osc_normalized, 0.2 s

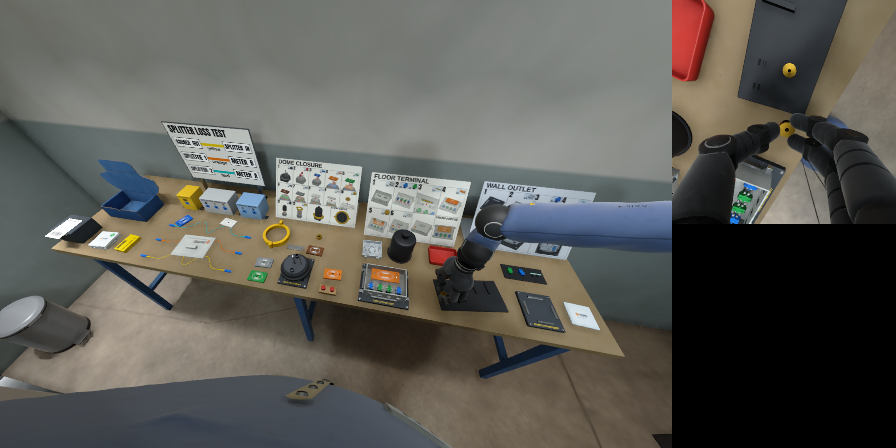R 604 -233 82, 1 0 -100, -87 -50 -1, 10, tips 0 -17 176, 15 17 178, -15 16 178. Base. Camera 132 18 851, 64 22 -74, 32 -95 -1

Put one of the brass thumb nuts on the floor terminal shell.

[0.020, 0.107, 0.030, 0.000, -0.002, 0.235, 1.00, 0.000, 0.000, 0.000, 0.000, 0.000, 0.000, 0.000, 0.000, 0.000, 0.000, 0.000, 0.000]
